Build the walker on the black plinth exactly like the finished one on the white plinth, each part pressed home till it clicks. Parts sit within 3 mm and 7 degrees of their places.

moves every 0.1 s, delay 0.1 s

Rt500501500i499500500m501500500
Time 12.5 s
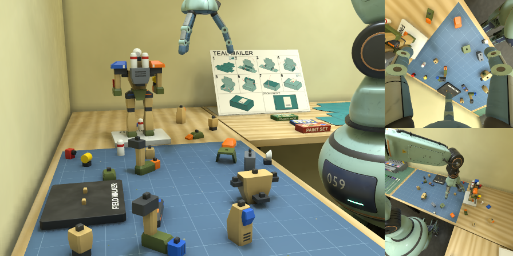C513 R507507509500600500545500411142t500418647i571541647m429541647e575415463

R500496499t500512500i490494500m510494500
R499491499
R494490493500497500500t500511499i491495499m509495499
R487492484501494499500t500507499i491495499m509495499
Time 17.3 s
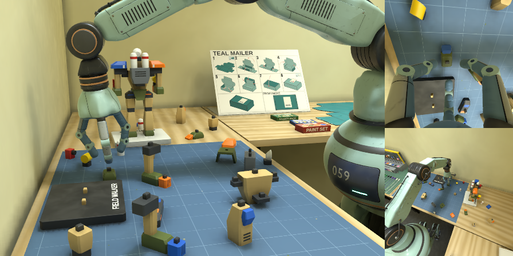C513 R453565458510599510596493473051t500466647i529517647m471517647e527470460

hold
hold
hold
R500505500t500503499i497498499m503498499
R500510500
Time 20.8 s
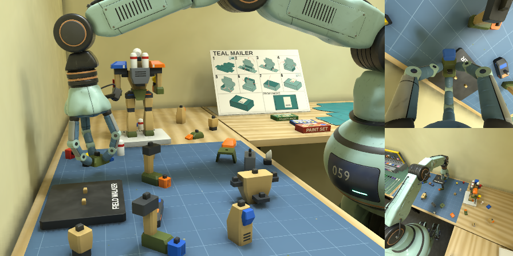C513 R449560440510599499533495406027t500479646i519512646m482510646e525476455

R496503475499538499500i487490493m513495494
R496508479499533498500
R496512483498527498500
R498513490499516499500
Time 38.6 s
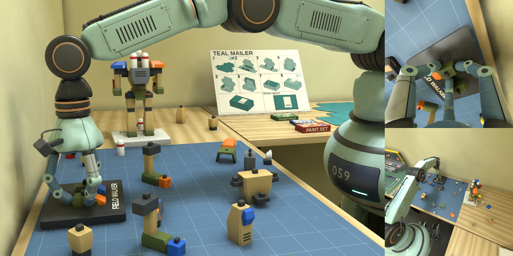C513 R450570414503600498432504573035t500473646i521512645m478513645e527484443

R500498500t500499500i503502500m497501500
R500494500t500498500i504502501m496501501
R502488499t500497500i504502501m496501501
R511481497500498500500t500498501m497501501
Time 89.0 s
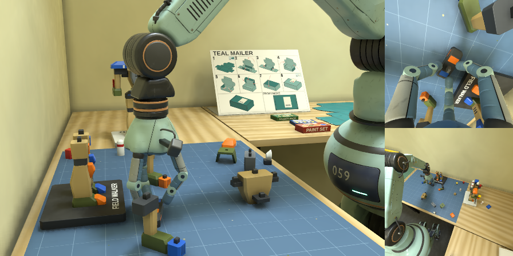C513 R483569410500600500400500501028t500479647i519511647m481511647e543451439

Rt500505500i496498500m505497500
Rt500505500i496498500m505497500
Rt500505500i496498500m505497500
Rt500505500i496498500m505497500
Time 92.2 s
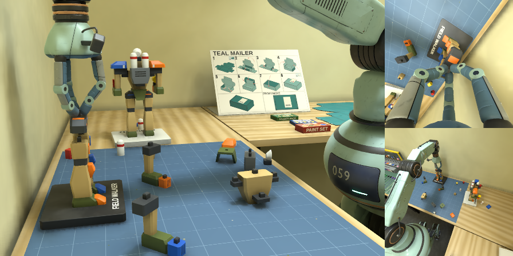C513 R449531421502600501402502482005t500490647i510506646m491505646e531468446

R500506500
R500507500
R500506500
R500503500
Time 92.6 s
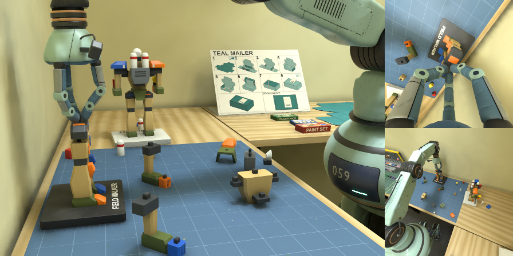C513 R449534421502600502402503482005t500490647i510506646m491505646e530470446

hold
hold
R500501500t500517489i480488486m520487485
R500504500t500525483i472483476m529482475
R500506500i471483476
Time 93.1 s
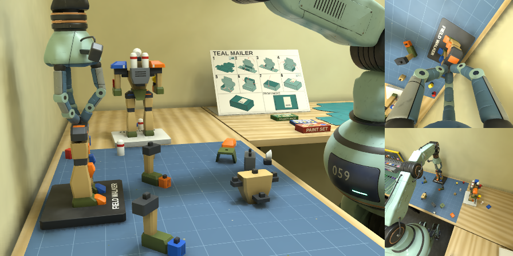C513 R449534421502600502402502482005t500491646i510506646m492505646e530470446

R500506500i471482476m529482475
R500506500
R500509500i473481476
R500511500
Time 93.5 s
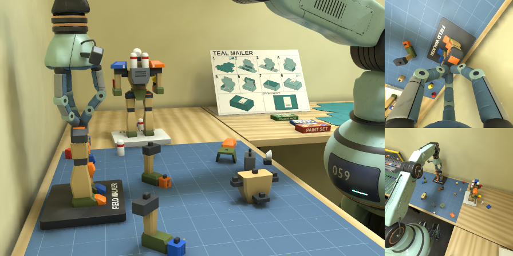C513 R449535421502600502402502482003t500492645i509507645m492505646e530469446

R500513500
R500514499i472482476m530483474
R500515499
R499516498i480480480m529485477
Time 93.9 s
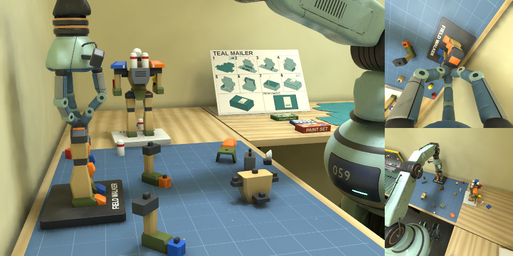C513 R449536422501600502402501482000t500493644i500510642m493503644e530469446

R498501499
hold
R499502498
hold
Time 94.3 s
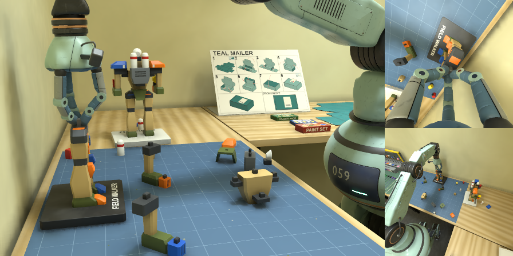C513 R449536421502600502402503482000t500493645i499509642m493502645e530470446

hold
Ri484480482m528486476
Rt500514492i489489490m518491487
R500500499t500502499i498498499m504498499
Rt500498500i501501500m499501500
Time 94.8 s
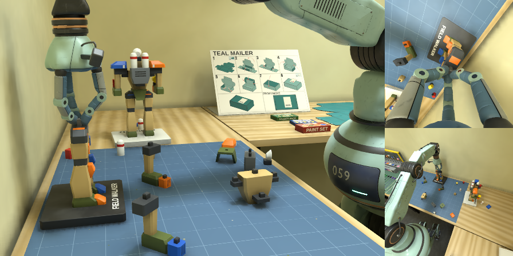C513 R449536421502600502402503482002t500492645i498510642m492502645e530469446

R499499499t500496500i504501500m497502500
Rt500492500i509502501m493505500
R500499500t500477500i526508503m480513500
Rt500471501i532510504m473518500
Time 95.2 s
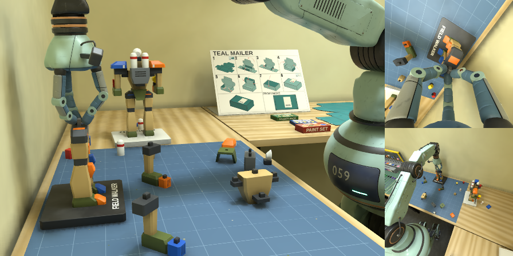C513 R449536421502600502402503482017t500482645i507513643m485507646e530470446

R500499500t500478501i526508503m480513501
R500499500i515504502
R500499500
R500496500i503500500
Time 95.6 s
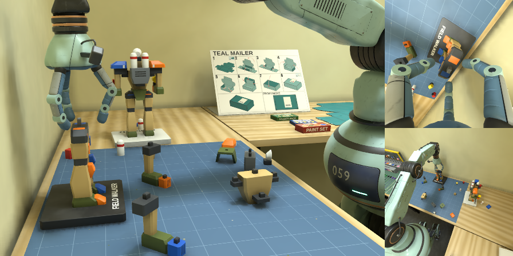C513 R449535421502600502402502482063t500460646i533520647m465520646e530469446

R500491500i502500500
R502487502500501500500
R507484507500502500500
R515484514500503500500
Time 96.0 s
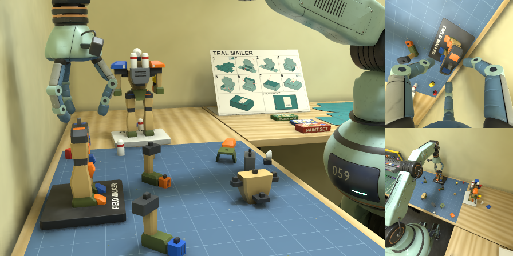C513 R450530422502600502401502484064t500460646i534520647m465520646e532465447

R526490525500504500500
R535498534500506500500
R541504538500507500500
R544508540500507500500
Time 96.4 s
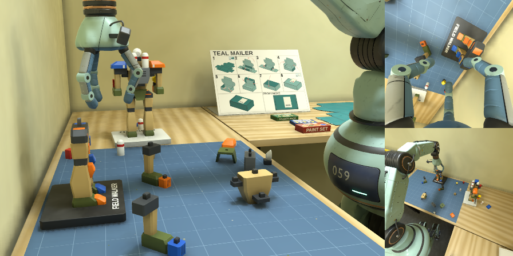C513 R467529438501600501400501493064t500460646i535520647m465520646e545442454

R545512541500507500500
R544514541500507499500
R543516540500508499500
R543517540500508500500
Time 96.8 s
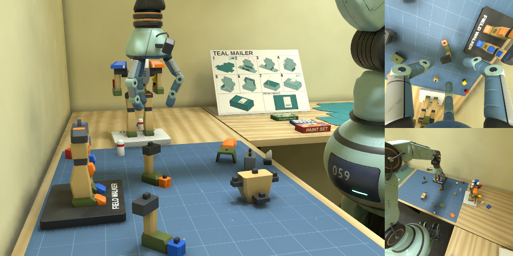C513 R484534453501600501400501503064t500460646i535520647m465520646e559428461

R543519540500507500500
R543520539500507499500
R542521539500507499500
R540523538500506500500
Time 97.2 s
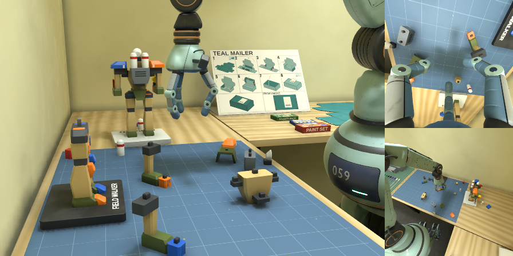C513 R503542470500600500401500514064t500460646i535520647m465520646e568422467

R540526538500507500500
R537527535501506500500
R531528529501505499500
R523526521500504499500
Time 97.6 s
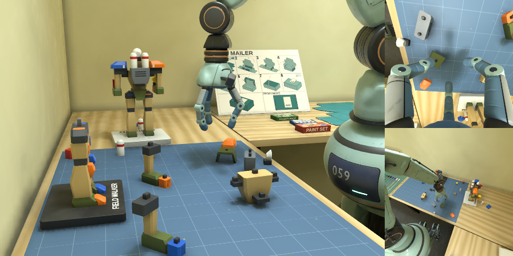C513 R521556486500600499403500524064t500460646i535520647m465520646e569421472

R512520512
R505513505501501500500
hold
hold
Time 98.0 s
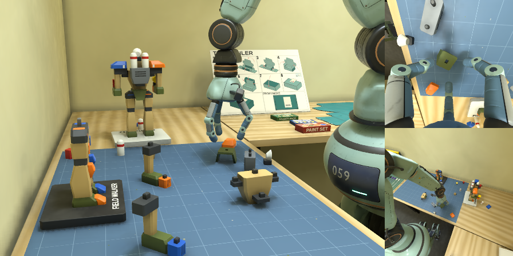C513 R523560489500600500403500525064t500460646i535520647m465520646e565423474

hold
R500505500
R501511500
R501516500
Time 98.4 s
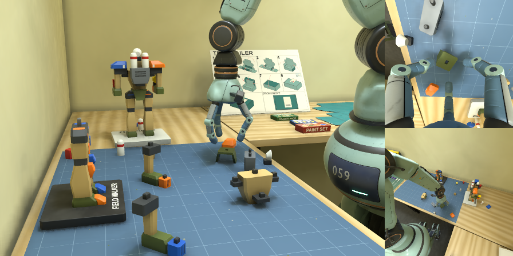C513 R524563489500600500403500525064t500460646i535520647m465520646e563424474

R501518500500499500500
R501516500
R500512500
R500506500
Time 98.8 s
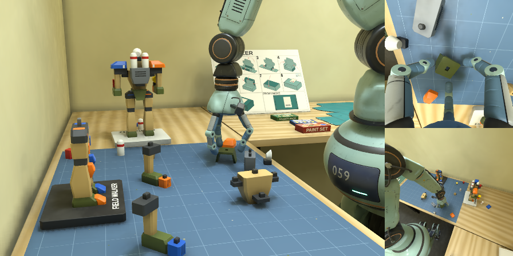C513 R524569489500600500403500524064t500460646i535520647m465520646e558428475

hold
hold
hold
Rt500505500i496498500m504498500
hold
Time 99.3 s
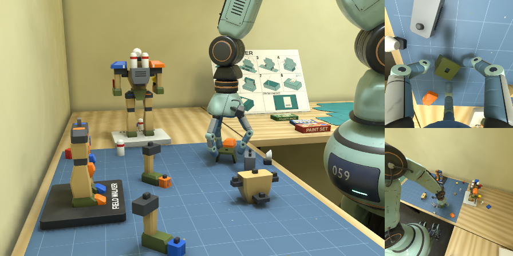C513 R524570489500600500403500524063t500461646i534520647m466520646e557428475

Ri496498500m504498500
Rt500505500i496498500m504498500
R500501500i496498500m504498500
Rt500504500i496498500m504498500
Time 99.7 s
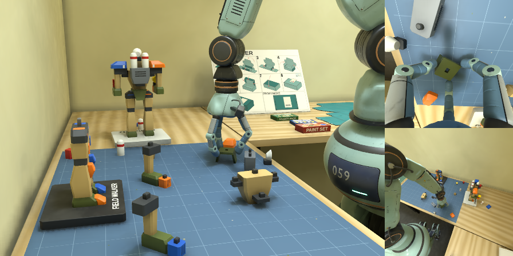C513 R524570489500600500403500524051t500467646i529517647m471517646e557428475

Rt500504500i496498500m504498500
Rt500501500i499499500m501499500
Rt500503499i495497498m505497498
Rt500506498i491495497m509495497
R500497499
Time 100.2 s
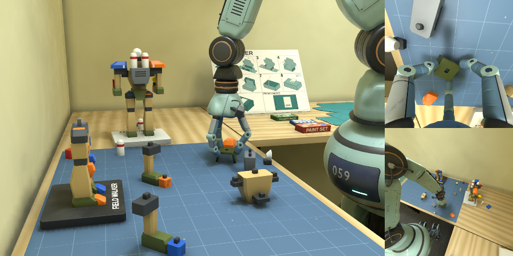C513 R524570489500600500403500524047t500469646i527516646m472516646e557428475

R499491499
R495484496
R489475490500498500500
R481469482500496500500
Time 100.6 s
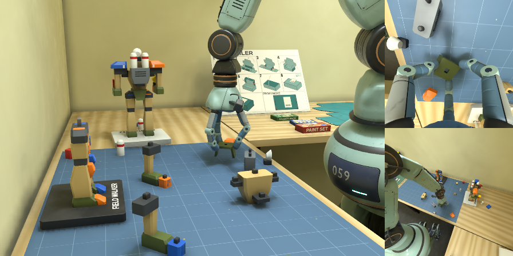C513 R521563486500600500403500523047t500469646i527516646m472516646e562425473

R473466474500495500500
R468466470499494500500
R466468468499494500500
R464470467500494500500
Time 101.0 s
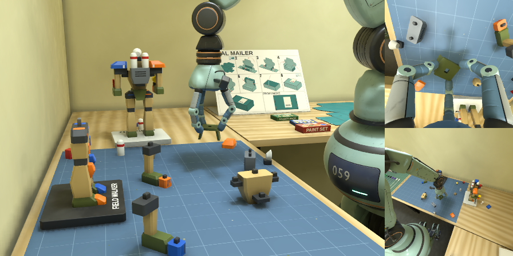C513 R508548474500600500401500515047t500469646i527516646m472516646e567422468

R463471466500494500500
R463473466499494500500
R463474465499493500500
R462476464500493500500
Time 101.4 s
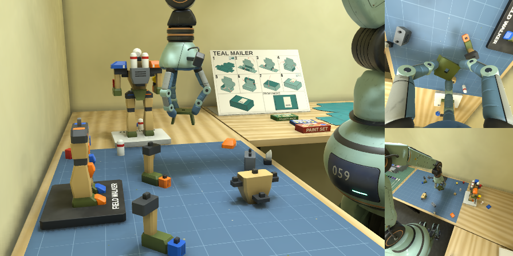C513 R489535457501600500400501504047t500469646i527516646m472516646e563425463

R462477465500493501500
R462479465499493501500
R461481464499493500500
R461484464500493500500
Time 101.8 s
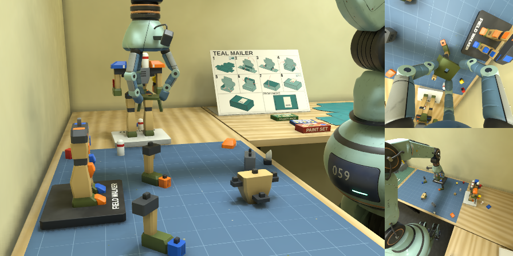C513 R474526444501600500400501494047t500469646i527516646m472516646e553433458

R460486463500493501500
R459491462499493501500
R459498463499493501500
R465508469499494501500
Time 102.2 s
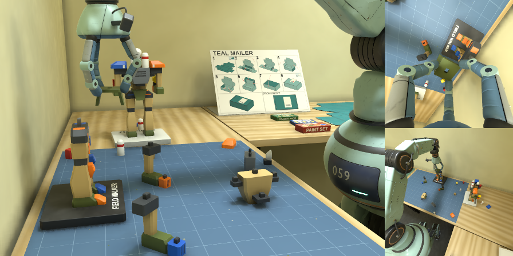C513 R454523426501600500402501483047t500469646i527516646m473516646e539452450

R475517477500495501500
R485520486
R493517494
R497511498
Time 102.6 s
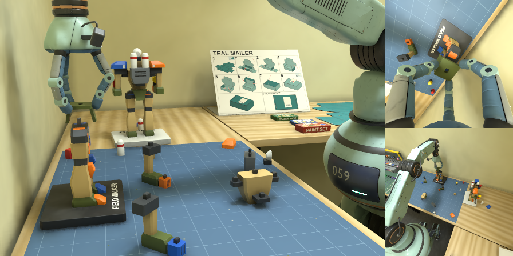C513 R448530421500600500402500479047t500469646i527516646m473516646e531467446

hold
hold
hold
R499501501499499499500
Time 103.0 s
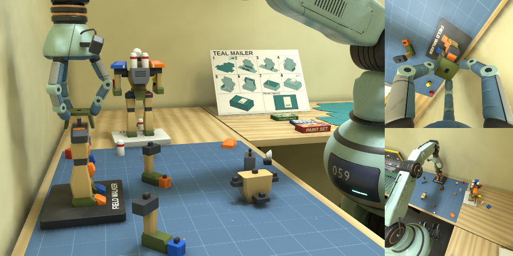C513 R448531420500600500402500479047t500469646i527516646m473516646e531468446

R499502501500498499500
R499504501500499499500
R500506500
R500506500
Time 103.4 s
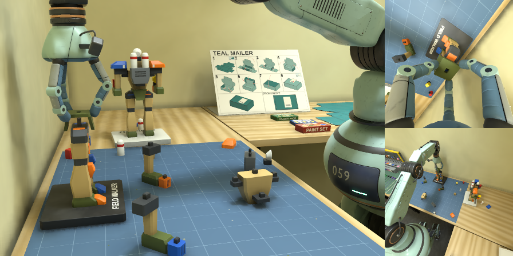C513 R448533421501600499402501478047t500469646i527516646m473516646e530470446

R500505500
R500504500
hold
hold
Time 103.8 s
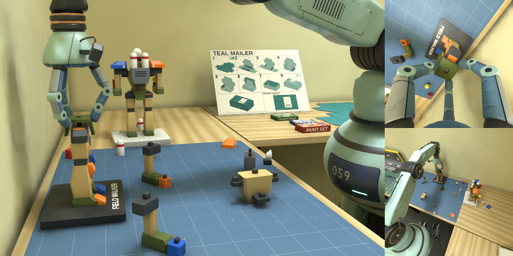C513 R448534421501600499402501478047t500469646i527516646m473516646e530470446

hold
R500501500
R500503500
R500505500
R500506500
R500505500
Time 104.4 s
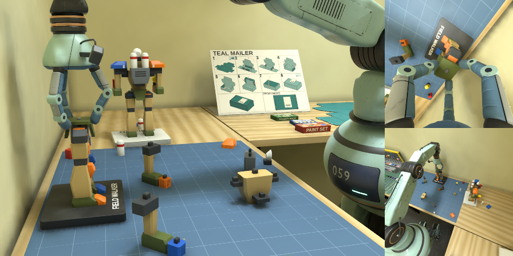C513 R448536421501600499402501478047t500469646i527516646m473516646e530470446

R500503500
R500502500
R500502500
R500502500
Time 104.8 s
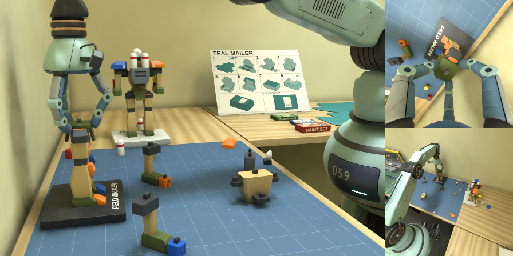C513 R448537421501600499402501478047t500469646i527516646m473516646e530470446

hold
R500500500
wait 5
Rt500503499i496498499m504498499
R500500500t500501500i499500500m501500500
R500499500t500498500i502501500m498501500
Rt500496500i503502500m497502500
R499499500t500490500i508505500m492504500
R500498500t500490500i508505500m492505500
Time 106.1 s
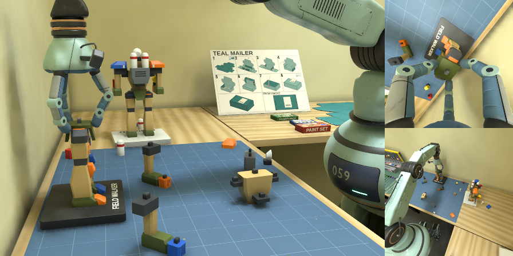C513 R448537421501600499402501478055t500465646i531518647m469518646e530470446

R500493500
R501487500m497502500
R506484501500499500500
R514482502500497500500
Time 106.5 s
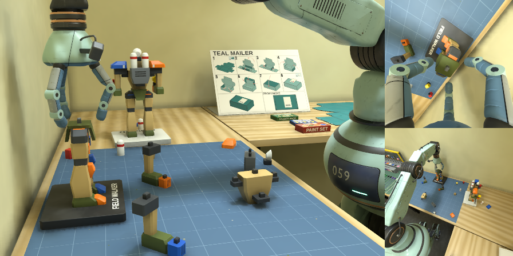C513 R449531421501600499403501477069t500457646i537521646m463521646e531467447

R530486503500493500500
R544492505500491500500
R553499506500489500500
R557505507500488500500
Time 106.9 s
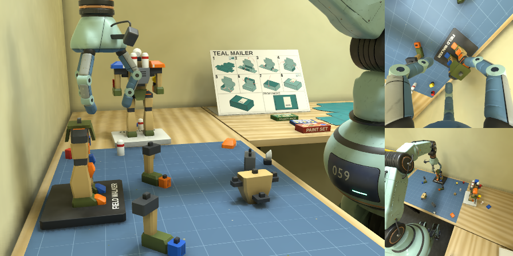C513 R469529423500600499407500463069t500457646i537521646m463521646e545443449

R558510508501488500500
R559513508501488499500
R558515507500488499500
R557517507500488499500
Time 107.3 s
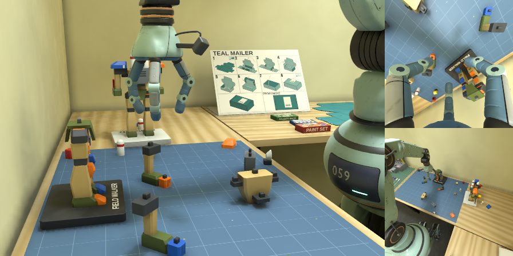C513 R492533426499600500415499448069t500457646i537521646m463521646e563427452

R556519507501489499500
R554521507501489499500
R553523506500489499500
R551526506500489499500
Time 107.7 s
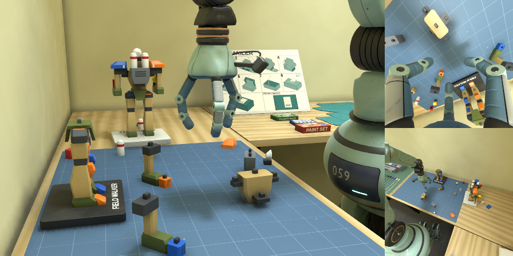C513 R519544428499600500426499432069t500457646i537521646m463521646e574420455

R543527505500491499500
R532526504500493499500
R519521502500496500500
R509515501
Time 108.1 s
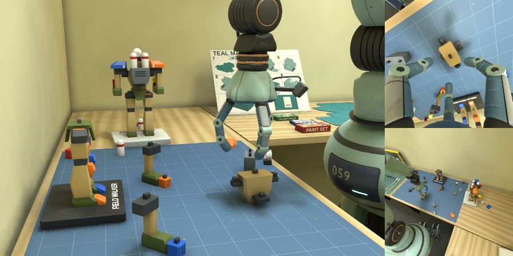C513 R531554430499600500433499426069t500457646i537521646m463521646e576420454

R503508501
hold
hold
hold
R500506500
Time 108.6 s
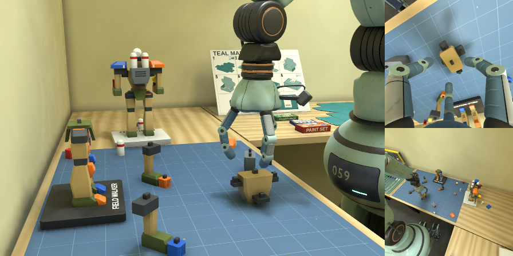C513 R532555430500600500433500426069t500457646i537521646m463521646e575421453

R500513500
R500519500
R500522501500500499500
R500520501
